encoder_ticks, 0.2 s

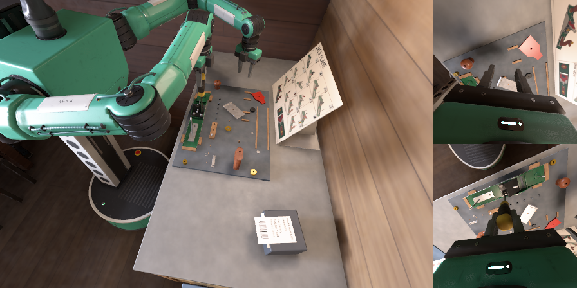R joints 103 -6 -85 87 -77 94 -85, 452 185 224, 0 0 -100, 1 100 0, 28. L joints 109 64 -109 97 98 -87 -79, 585 424 144, 1 0 -100, 94 -35 1, 47. Torso joints 608. Base. Camera 694 -435 716, -15 57 -81, 95 31 4
3222,1978,1085,3037,1167,3120,1081,28,3293,2774,813,3157,3159,1053,1154,47,608,0,0,2048

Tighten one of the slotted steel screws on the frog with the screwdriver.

3221,1977,1084,3035,1168,3120,1081,0,3292,2774,813,3157,3159,1053,1154,47,608,0,0,2048
